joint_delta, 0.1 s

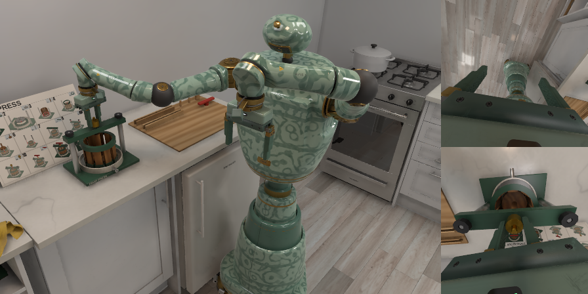R joints 87 14 66 56 60 136 150, 489 -583 206, 0 0 -100, 100 7 0, 33. L joints 130 23 -107 73 163 -121 89, 505 144 379, 0 0 -100, 0 -100 0, 110. Torso joints 396. Base. Camera 1223 599 894, -68 -52 -52, -61 79 2

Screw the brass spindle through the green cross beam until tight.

R490505482501506521586467 L500501500501500500500500 B500500500
